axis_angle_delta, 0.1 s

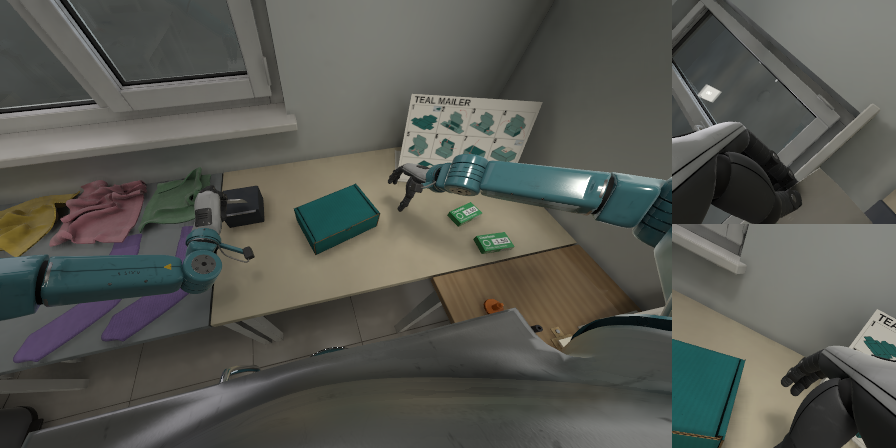R 511 -288 151, 10 28 -95, 99 -10 8, 84, tips 15 -3 125, 22 97 125, 4 96 125. L 557 193 189, 79 0 -62, -62 0 -79, 0, tips 15 -40 123, 21 -50 125, 5 -52 124. Base. Head -13 56. Camera 115 -16 643, 55 -12 -83, -22 -98 0

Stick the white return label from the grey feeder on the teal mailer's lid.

right position: 0.0 0.0 0.1; gripper: 8.4; thumb: 0.0 0.0 0.0; index: 0.0 0.0 0.0; middle: 0.0 0.0 0.0
left position: 0.0 0.0 0.5; rotation: -0.15 -0.99 -0.01 0.3; thumb: 0.2 -1.1 -0.4; index: -0.1 1.1 -0.5; middle: 0.0 0.4 -0.2
base: 0.0 0.0 0.0
